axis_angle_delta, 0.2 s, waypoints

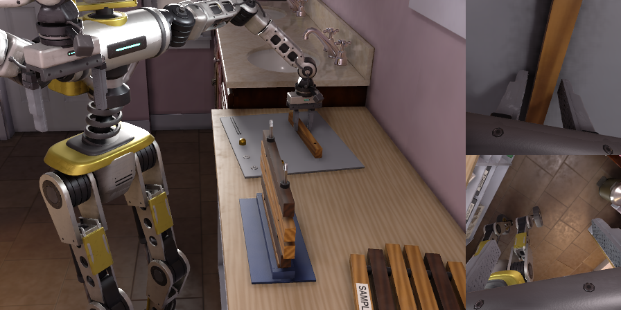R 336 -322 437, 0 0 -100, 0 -100 0, 110. L 215 657 40, 0 0 -100, -66 -75 0, 37. Base. Camera 1054 -799 778, -55 70 -46, 78 62 1

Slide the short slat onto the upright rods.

right position: 0.0 0.0 0.0
left position: 0.0 0.0 -0.4; rotation: 0.96 -0.29 0.00 0.1
base: 0.0 0.0 0.0
